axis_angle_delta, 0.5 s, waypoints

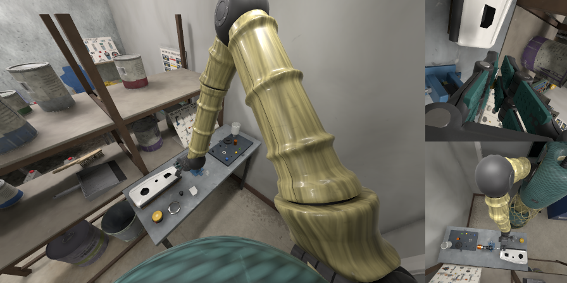R 680 -14 167, 62 33 -71, 63 33 70, 8. Base. Head -19 42. Camera 130 -27 801, 70 -24 -67, -32 -95 0

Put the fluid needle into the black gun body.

position: 2.0 -3.9 0.0; gripper: 0.0
base: 0.0 0.0 0.0
